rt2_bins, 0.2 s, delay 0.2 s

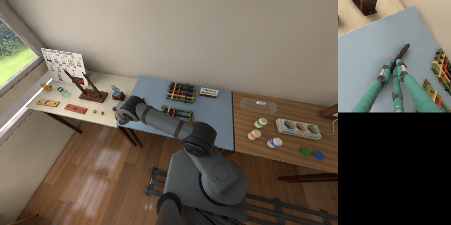R 480 537 27, 68 5 -73, 73 6 68, 18. Base. Camera 6 184 876, 50 11 -86, 22 -98 0

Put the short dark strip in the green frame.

0 128 128 135 128 128 128 254 128 128 128
